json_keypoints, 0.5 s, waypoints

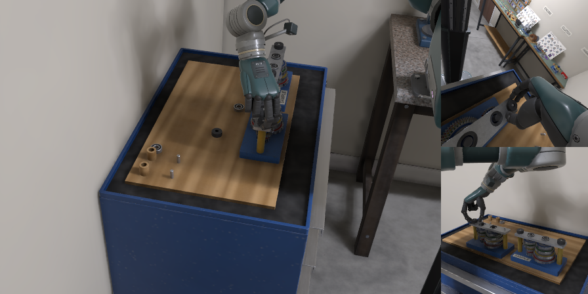R 421 -48 123, -1 1 -100, -50 87 2, 28, tips 15 25 124, 23 68 125, 6 69 126, -10 40 66, -21 39 59. Base. Camera 333 950 831, 14 -77 -62, -98 -21 3
{"arm": {"points": [423.2, -49.5, 243.1, 433.5, -69.0, 122.7, 409.4, -27.1, 123.6], "thumb": [15.5, 25.2, 124.2], "index": [23.4, 68.3, 125.4], "middle": [6.3, 68.9, 125.6], "ring": [-9.7, 40.3, 66.0], "little": [-21.3, 39.0, 59.3]}, "base": [0.0, 0.0, 0.000]}

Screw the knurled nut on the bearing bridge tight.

{"arm": {"points": [426.6, -46.5, 245.1, 447.4, -46.4, 124.5, 399.4, -48.8, 125.8], "thumb": [15.5, 25.1, 124.3], "index": [24.3, 68.7, 125.4], "middle": [6.3, 68.3, 125.5], "ring": [-9.7, 40.4, 66.1], "little": [-21.1, 39.4, 59.5]}, "base": [-0.6, -0.9, -0.001]}
